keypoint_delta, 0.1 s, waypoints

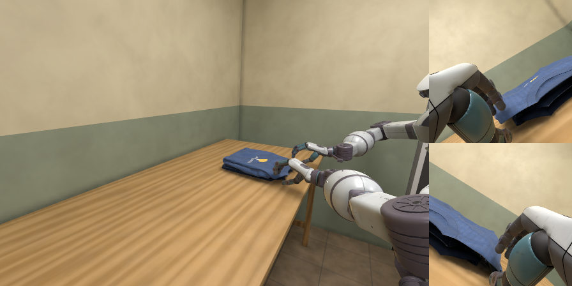R 506 405 1222, -67 68 29, -63 -73 27, 35, tips 21 30 153, 30 85 155, 6 86 155. L 325 404 945, -47 68 56, 44 73 -52, 35, tips 21 -30 153, 30 -86 154, 6 -86 154. Base. Camera 454, 0 24 97, 100 0 0

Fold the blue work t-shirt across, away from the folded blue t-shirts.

R498502500503504499497498502t500500500i500500500m500500500 L499501503501503497497497501t500500500i500500501 B501500500
